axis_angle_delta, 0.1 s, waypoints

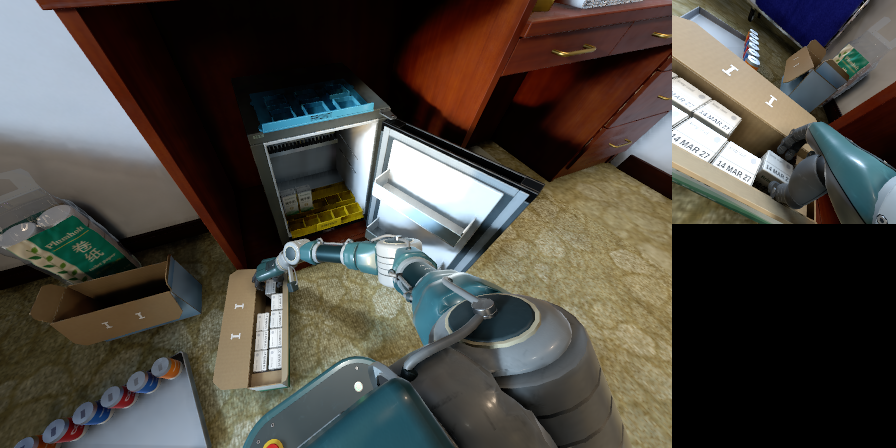R 536 -30 135, 4 9 -99, 44 89 10, 40, tips 15 19 125, 24 74 126, 6 73 125, -10 40 66, -22 39 59. Base. Head -32 52. Camera 116 -42 939, 52 -32 -79, -53 -85 0

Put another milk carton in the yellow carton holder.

position: 0.0 0.0 -0.7; rotation: -0.90 0.43 0.00 10.5; gripper: 3.7; thumb: 0.0 0.1 0.0; index: 0.0 -0.5 0.0; middle: 0.0 0.1 0.1; ring: 0.0 0.0 0.1; little: 0.0 0.0 -0.2
base: 0.0 0.0 0.0
head: 0.9 -0.1
